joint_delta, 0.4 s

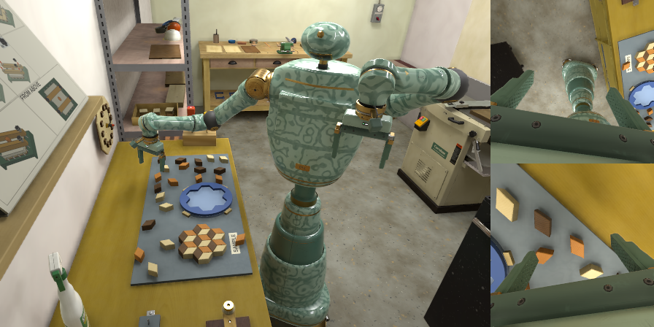R joints -7 43 42 81 80 -123 10, 247 -668 118, 4 -5 -100, -8 -100 5, 110. L joints 129 32 -109 80 161 -120 86, 481 200 502, 0 0 -100, 0 -100 0, 110. Torso joints 480. Base. Camera 1299 205 935, -80 -31 -52, -39 92 4

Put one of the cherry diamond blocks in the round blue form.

R485485548475509475558500 L499500500500499501500500 T501 B500500500
